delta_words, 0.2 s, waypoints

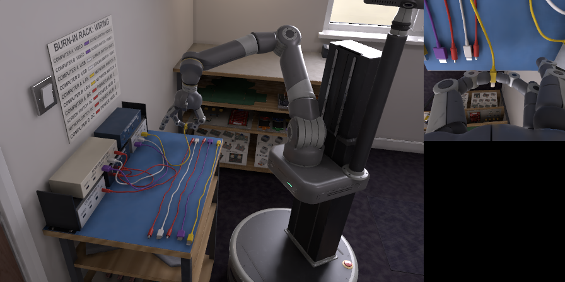R -92 711 1265, -10 99 2, -98 -10 16, 7, tips 0 -18 157, 30 95 177, 0 12 160, -30 95 176. Base. Camera 756, 1 52 85, 100 -3 0

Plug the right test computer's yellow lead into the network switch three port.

R right 5 down 39 away 25 tipaway 0 close 7t500510495i500500500m500483490r500500500 B500500500
